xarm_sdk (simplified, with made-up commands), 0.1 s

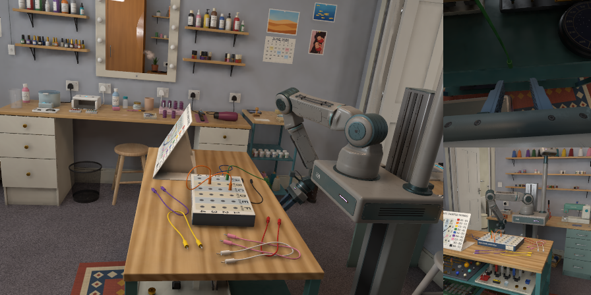R 204 -275 693, 64 -3 -77, -2 -100 2, 41. Base. Camera 774 1093 1393, -18 -94 -29, -98 16 9
arm.set_servo_cartesian([203.7, -275.5, 693.2, 178.5, -39.5, -0.5])
arm.set_gripper_position(313)
base.move(0.0, 0.0, 0.0)

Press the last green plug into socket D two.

arm.set_servo_cartesian([203.5, -269.7, 684.5, 179.8, -39.5, -1.4])
